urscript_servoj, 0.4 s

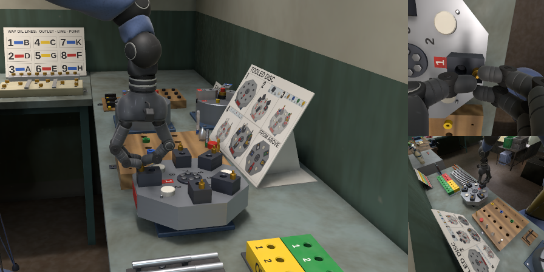R joints 26 132 -42 120 -66 29 -56, 331 -754 938, -3 1 -100, -92 39 3, 0, tips 0 -10 156, 15 11 158, -15 7 159. Torso joints 497. Camera -167 -1609 1356, 59 74 -33, 79 -61 3
servoj([0.4613, 2.3071, -0.7269, 2.0871, -1.1444, 0.5014, -0.9828])
rq_move(255)
set_thumb([0.000, -0.010, 0.156])
set_index([0.015, 0.011, 0.158])
set_middle([-0.015, 0.007, 0.159])
set_torso([0.497])

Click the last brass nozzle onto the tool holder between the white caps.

servoj([0.4640, 2.3115, -0.7257, 2.0868, -1.1467, 0.5135, -0.9848])
set_thumb([0.000, -0.008, 0.157])
set_index([0.015, 0.007, 0.159])
